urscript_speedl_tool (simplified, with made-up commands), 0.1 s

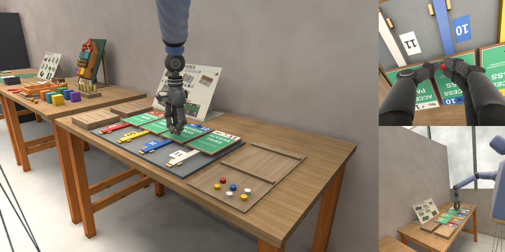R -55 380 992, 0 100 -1, -49 1 87, 6, tips 0 -15 177, 15 12 178, -15 14 178. Base. Camera 444, 0 35 94, 100 1 0

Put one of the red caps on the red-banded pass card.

speedl(in_tool([-0.022, 0.253, -0.003, -0.01, 0.00, -0.20]), a=5)
rq_move(255)
set_thumb([0.000, 0.000, 0.000])
set_index([0.000, 0.000, 0.000])
set_middle([0.000, 0.000, 0.000])
set_base([0.000, 0.000, 0.00])
